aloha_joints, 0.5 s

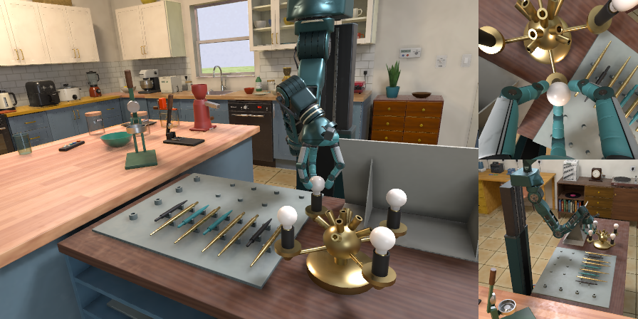R joints -8 24 119 47 -114 123, 486 136 171, 24 7 -97, 3 -100 -7, 37, tips 0 -26 153, 24 14 154, -23 14 154. Torso joints 743. Base. Camera 1201 335 481, -82 -48 -31, -49 87 -6
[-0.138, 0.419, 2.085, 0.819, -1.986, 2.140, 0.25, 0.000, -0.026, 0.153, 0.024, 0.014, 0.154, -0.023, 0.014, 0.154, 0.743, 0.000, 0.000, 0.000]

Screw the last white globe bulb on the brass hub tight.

[-0.235, 0.368, 2.176, 0.511, -1.846, 2.399, 0.14, 0.000, -0.014, 0.148, 0.009, 0.005, 0.146, -0.007, 0.004, 0.146, 0.743, 0.000, 0.000, 0.000]
